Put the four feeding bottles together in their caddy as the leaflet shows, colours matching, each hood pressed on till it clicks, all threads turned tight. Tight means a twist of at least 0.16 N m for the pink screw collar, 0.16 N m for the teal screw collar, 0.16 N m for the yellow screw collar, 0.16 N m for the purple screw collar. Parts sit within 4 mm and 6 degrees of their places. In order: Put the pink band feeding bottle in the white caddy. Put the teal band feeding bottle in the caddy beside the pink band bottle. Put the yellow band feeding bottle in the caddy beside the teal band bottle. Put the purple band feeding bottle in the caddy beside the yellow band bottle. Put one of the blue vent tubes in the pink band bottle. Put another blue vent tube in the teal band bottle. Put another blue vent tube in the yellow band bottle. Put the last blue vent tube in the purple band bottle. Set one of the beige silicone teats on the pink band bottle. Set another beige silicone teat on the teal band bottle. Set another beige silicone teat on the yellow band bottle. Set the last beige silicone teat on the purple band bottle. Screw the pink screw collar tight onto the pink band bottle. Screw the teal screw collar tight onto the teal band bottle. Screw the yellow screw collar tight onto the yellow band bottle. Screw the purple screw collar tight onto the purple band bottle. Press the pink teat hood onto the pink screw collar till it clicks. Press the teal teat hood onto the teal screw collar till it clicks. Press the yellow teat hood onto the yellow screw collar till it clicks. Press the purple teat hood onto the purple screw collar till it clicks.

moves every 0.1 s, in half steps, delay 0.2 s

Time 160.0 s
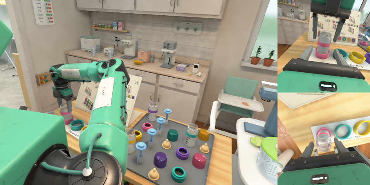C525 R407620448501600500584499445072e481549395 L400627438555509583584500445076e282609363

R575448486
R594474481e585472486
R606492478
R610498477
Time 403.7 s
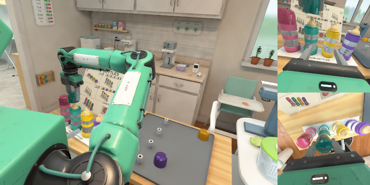C525 R425598436501600500584499445055e506539391 L429626414554510583584500445076e307633374

R504498497
hold
hold
R502506498
R502516498
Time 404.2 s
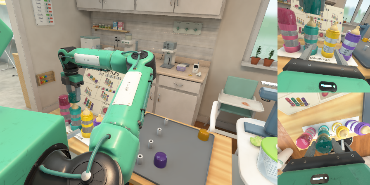C525 R426598436501600500584499445055e506539391 L429626414554510583584500445076e307633374

R502528498
R500532498
R502526498
R501516496
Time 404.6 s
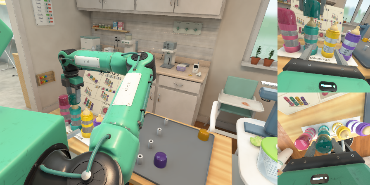C525 R426600436501600500584499445055e506541391 L429626414554510583584500445076e307633374

R501506496
R502502498
hold
hold
